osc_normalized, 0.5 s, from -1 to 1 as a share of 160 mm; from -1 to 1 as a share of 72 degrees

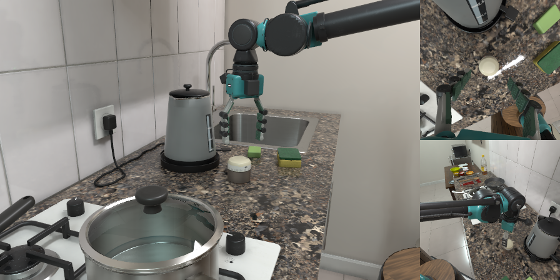R 621 364 122, 0 0 -100, -3 -100 0, 86. Camera -141 791 378, 88 -38 -29, -40 -92 1

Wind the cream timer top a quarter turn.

[-0.056, -0.050, 0.202, 0.000, 0.000, 0.000, -0.48]
